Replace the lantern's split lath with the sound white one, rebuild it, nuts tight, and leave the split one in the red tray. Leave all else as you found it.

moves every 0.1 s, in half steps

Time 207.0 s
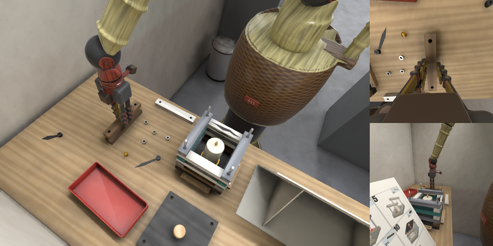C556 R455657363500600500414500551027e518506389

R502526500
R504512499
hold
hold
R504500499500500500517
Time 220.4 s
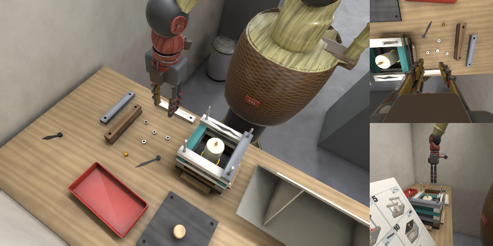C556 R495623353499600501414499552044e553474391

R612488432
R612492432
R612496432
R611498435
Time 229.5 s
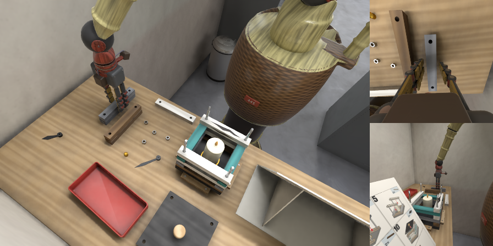C556 R446659382500600500414500552044e512510399

hold
hold
R504482501
R504466501
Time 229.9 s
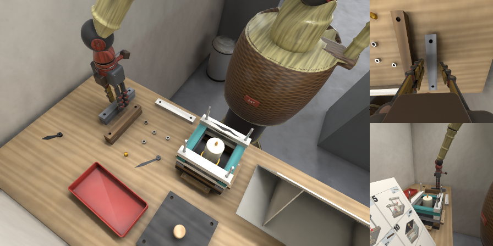C556 R446657382500600500414500552044e513509400

R504442499500498500500
R510426498500492500500
R521404492500482500500
R536388488500470500500
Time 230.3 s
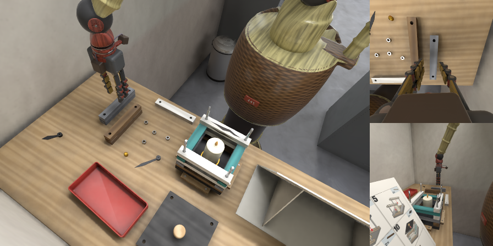C556 R449641381499600500410499544044e519499401

R559384478500458498500
R580394470500450498500
R597412463500448498500
R606426458500448498500
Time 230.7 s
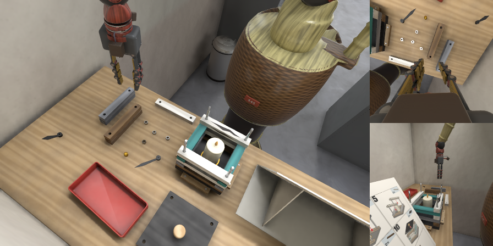C556 R465621375499600500401499511044e536481401

R616442454502446498500
R622454453502446498500
R626466452499446496500
R628472452499448496500
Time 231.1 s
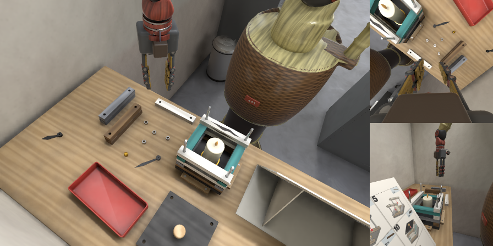C556 R490612366499600500404499473044e554470400

R628480452500448498500
R629486450500446498500
R629492450499446496500
R628498452499446496500
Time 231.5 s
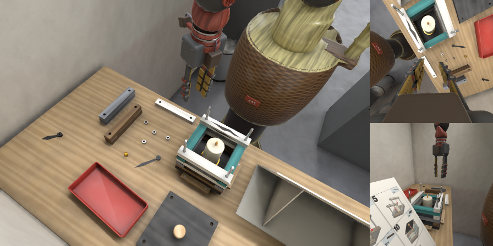C556 R516610355499600500420499440044e570464400

R626514452499448496500
R620532455499450496500
R599558463500458498500
R573576473498470498500
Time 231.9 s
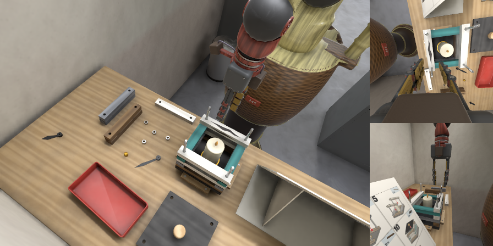C556 R538619347498600501443500418044e578464396

R540578487497482496500
R518566497
R505546503
R503530504
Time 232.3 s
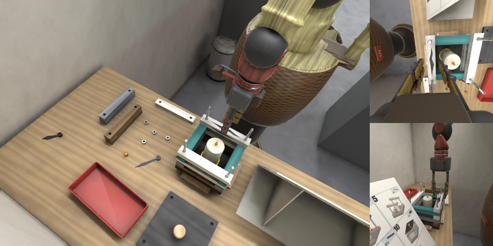C556 R542631346500600500448500415044e573470387

R503512504
hold
hold
R498498502
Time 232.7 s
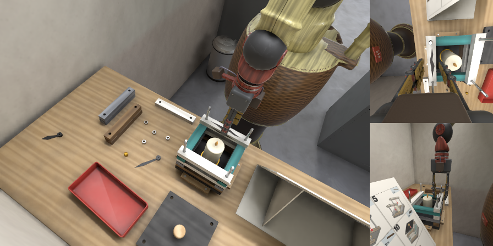C556 R542632346500600500448500415044e572471386

hold
hold
R498498502
R496498503
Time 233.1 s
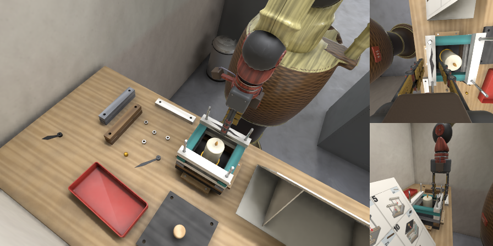C556 R542633346500600500448500415044e572472386

hold
R499498504
hold
hold
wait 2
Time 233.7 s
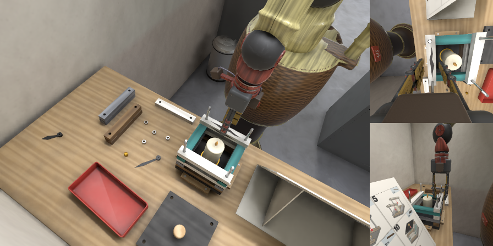C556 R541633346500600500448500415044e572472386

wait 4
R500496502
hold
hold
hold
R498512502500498500500
R498528502500498500460
R500532502500500500460
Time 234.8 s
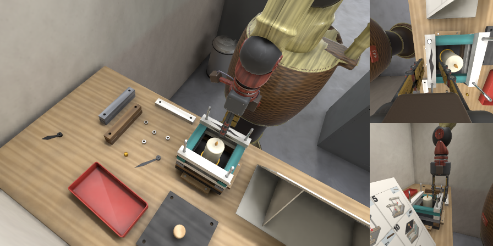C556 R541637346500600500449500414044e570473384

R501524504500500500460
R501510504
hold
R501496504500500500460
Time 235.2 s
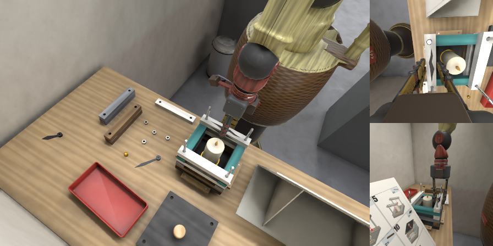C556 R541639346500600500449500414030e569476382

hold
hold
hold
hold
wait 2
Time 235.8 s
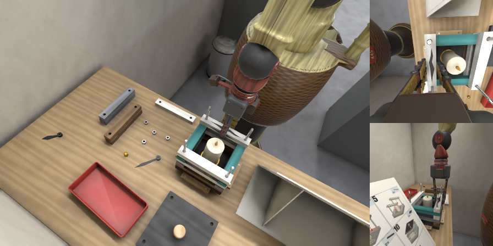C556 R541639346500600500449500414027e569476382

R500480502
R500462502
R498446502
R501442504
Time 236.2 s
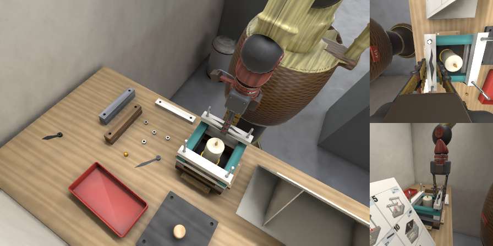C556 R541633346500600500449500414027e572472386

R498440502
R498442502
R498442502
R500442502
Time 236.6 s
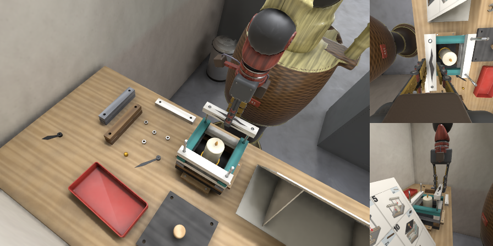C556 R541621346500600500449500414027e578466393

R498444502
R494450501
R476464490
R453476475500502500500
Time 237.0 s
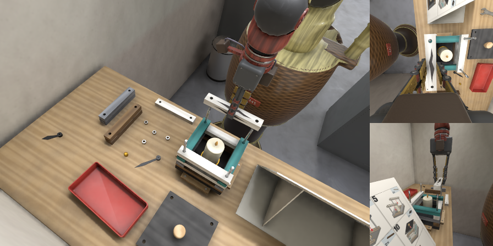C556 R540611345500600500449500414027e581462398

R424488460
R402492450500502500500
R389496444500502500500
R387498442498504502500
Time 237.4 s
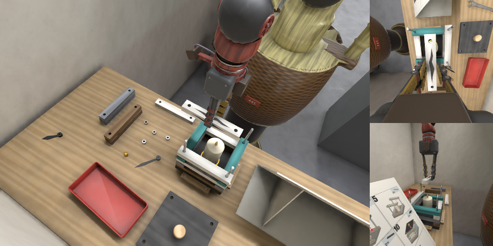C556 R521610334501600501447501415027e570467389

R387500442
R387502442498504502500
R386506440
R384514441498504502500
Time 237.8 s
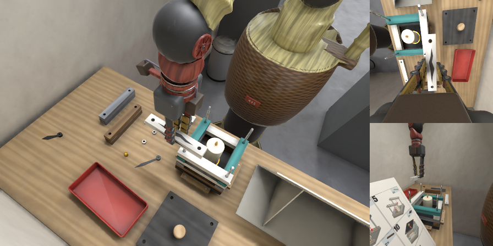C556 R498611321502600501445501416027e555476378

R386522440499504504500
R388530440
R393540443499504504500
R397550444
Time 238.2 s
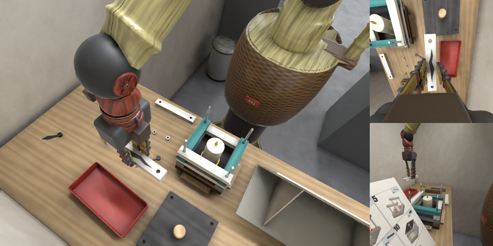C556 R474618308501600501443501418027e540491367

R406566449498504502500
R420582457
R440598468496502503500
R460600478497502505500
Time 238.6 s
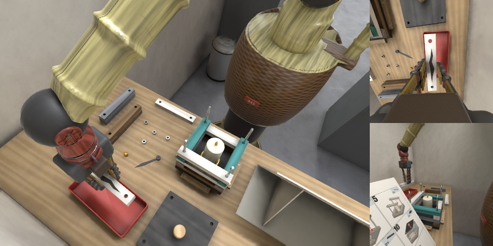C556 R457634299502600501442502419027e526514359

R482584489
R497564496
R504542499
R504526499
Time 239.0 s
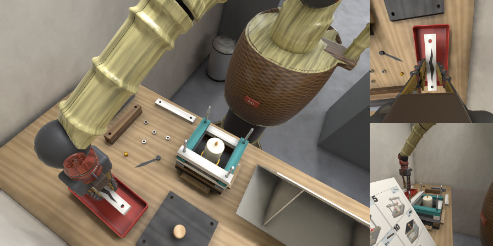C556 R454650297500600500441500419027e523525356

R502510500
hold
hold
hold
hold
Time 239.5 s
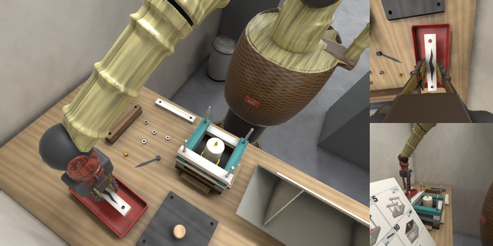C556 R454651297500600500441500419027e522526356

hold
R504494499
R506494499
hold
hold
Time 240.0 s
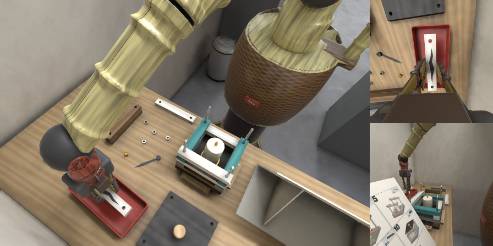C556 R454651297500600500441500419027e523526355

hold
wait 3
R500514498
R499532496
R501544496
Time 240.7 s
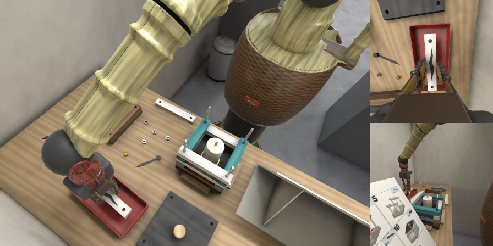C556 R454656296500600500441500419027e522529355

R502542498
R502534502
R503522504
R502508502
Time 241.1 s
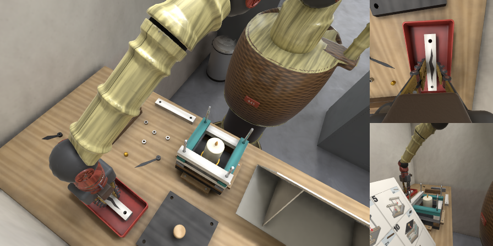C556 R454662296500600500441500419027e521535354

hold
hold
R502496502
hold
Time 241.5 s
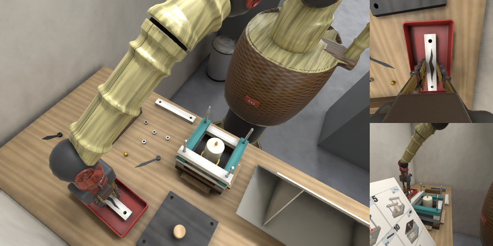C556 R454662296500600500441500419027e521535354

hold
hold
R502496502500500500513
hold
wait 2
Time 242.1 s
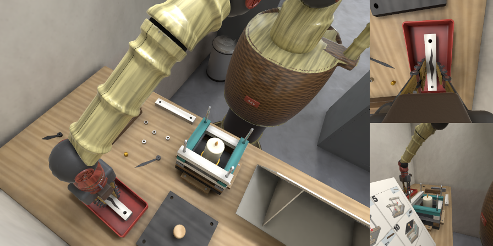C556 R454662296500600500441500419028e521535354

hold
hold
hold
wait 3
R504484501500500500504
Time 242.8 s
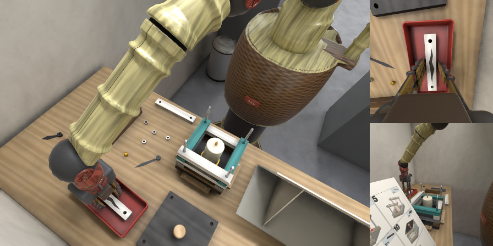C556 R454662296500600500441500419040e521535354

R505468503
R502454502
R505452505
R514454520
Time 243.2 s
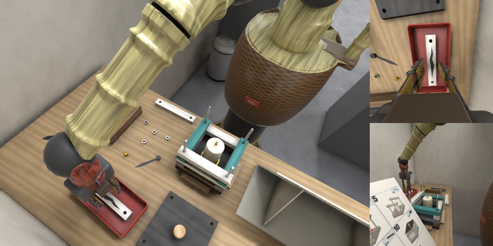C556 R454655296500600500441500419041e522529355

R525462540
R540470570500498500500
R557478594500496500500
R565486611500494498500
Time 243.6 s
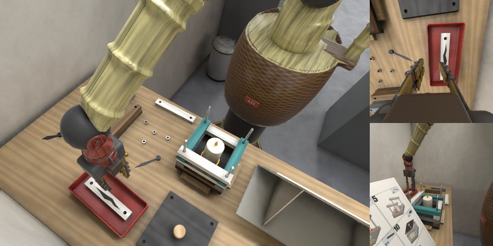C556 R461650309499600500442499418044e526514362

R568492614
R566496615502496498500
R566498613502494500500
R568498612502494500500
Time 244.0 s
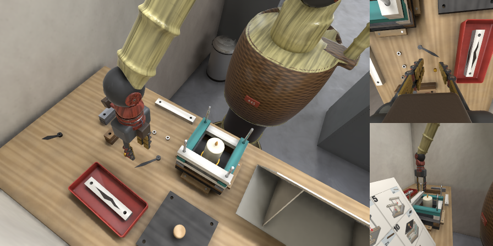C556 R474649332499600499445499416044e531500373

R570498612502494498500
R568498614502494498500
R568498614502494498500
R566500615502496500500
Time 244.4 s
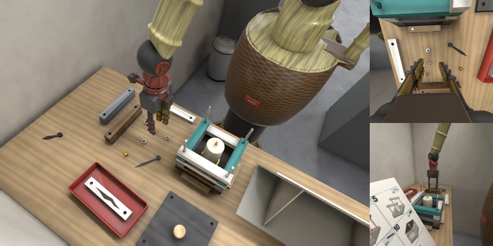C556 R488649356500600499449499414044e536491385

R565500611502496500500
R561504599502496500500
R551504585502496498500
R536510559
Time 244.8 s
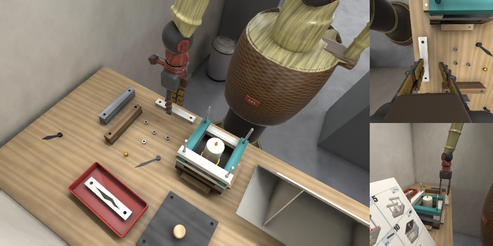C556 R499650377500600499451499413044e540486396

R520516533
R510520512
R505518503
R504510501
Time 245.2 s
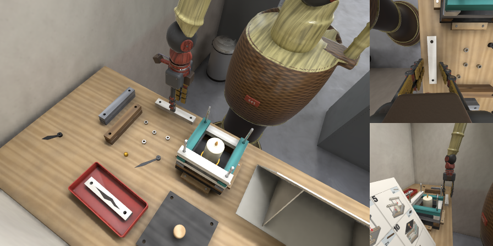C556 R502655381500600500452500413044e538489397

R502502502
hold
hold
hold
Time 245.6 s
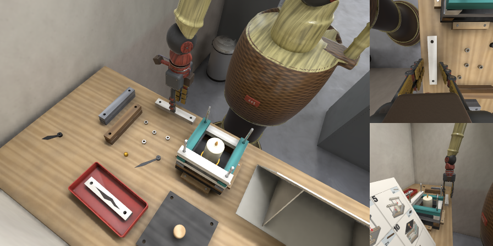C556 R502655382500600500451500413044e537489397

hold
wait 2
R500508498
R495522497500502502500
R495530497
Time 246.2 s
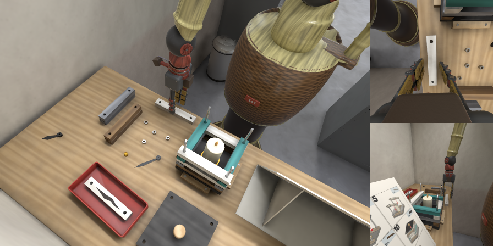C556 R501658381500600500451500413044e536491396

R498530498500500500460
R502524500500500500460
R504518501500500500460
hold
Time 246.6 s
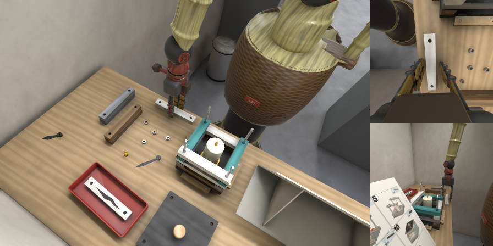C556 R501664381500600500451500413044e532496394

hold
R502496500500500502460
R502498500500500502464
hold
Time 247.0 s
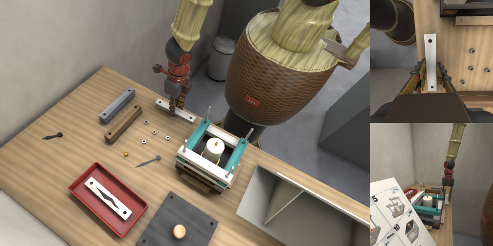C556 R501664381500600500451500413028e532496394

hold
hold
hold
R502480502
R502456502
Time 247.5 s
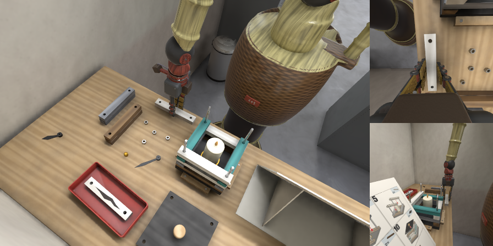C556 R501663381500600500451500413027e533495394

R502424500
R504402497
R509380494500502498500
R515368491500502498500
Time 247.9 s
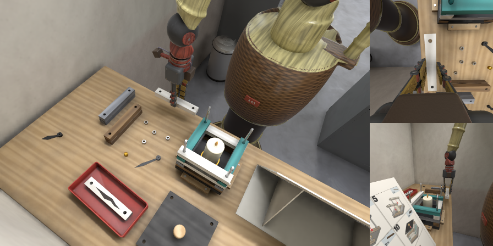C556 R501645380499600500450500413027e544481399

R519362483
R528366475
R544380462502502498500
R560398449
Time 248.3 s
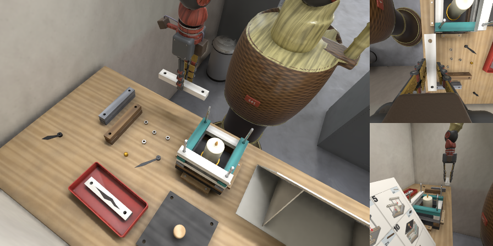C556 R507618375499600500450499414027e565466404

R578434432500502498500
R590466422
R599488414
R599496412
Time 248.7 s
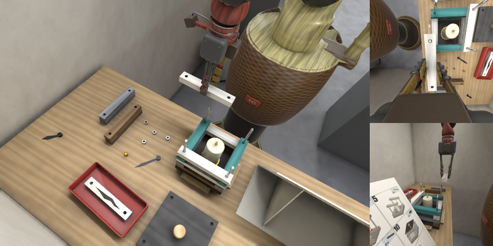C556 R525609360499600501449500414027e578461404

R592502421497502496500
R578506436
R550516459
R525524480498500498500
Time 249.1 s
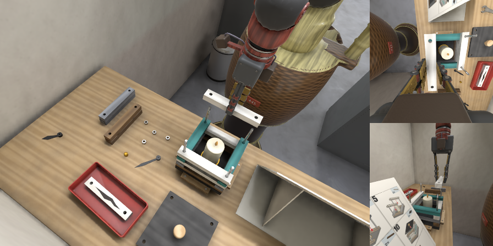C556 R541611347499600501448500414027e582461399

R509526494
R502520500
R501512504
R500504502
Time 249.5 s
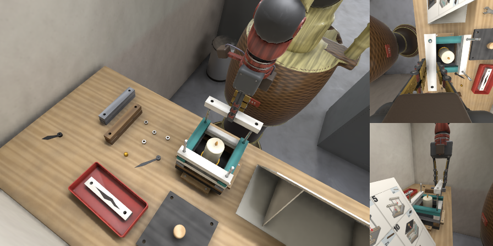C556 R542616346500600500448500414027e580463396

hold
hold
hold
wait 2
R499498504
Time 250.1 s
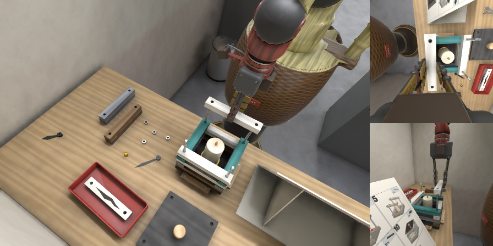C556 R542616345500600500448500414027e580463396

R497498505
hold
hold
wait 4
R501500504
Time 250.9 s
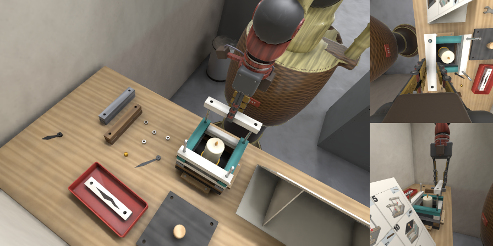C556 R541616346500600500448500414027e580463396

R501502504
R501504504
R498504502
R498506502
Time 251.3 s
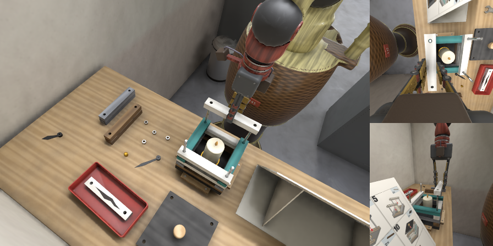C556 R541618346500600500448500414027e579464395

R501506504
R501504504
hold
hold
hold
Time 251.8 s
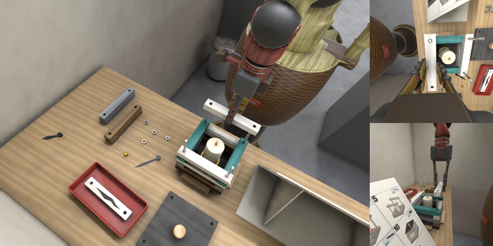C556 R541619346500600500448500414027e579465394

R501514504
R501530504
R501542504
R500542502
